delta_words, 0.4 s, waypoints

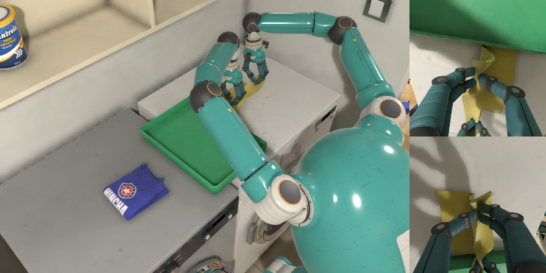R 186 927 1191, 11 99 -7, 76 -13 -63, 1, tips 0 -9 143, 12 10 145, -12 9 145. L 93 927 1075, 10 99 -4, -77 10 63, 2, tips 0 10 143, 12 -10 145, -12 -9 145. Base. Camera 1003, -1 72 69, 100 1 0

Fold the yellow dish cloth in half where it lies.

R left 17 down 15 away 17 tipnear 1 tipright 1 close 1t500512495i500491496m500490496 L left 18 down 15 away 18 tipright 1 close 2t500488494i500510497m500508497
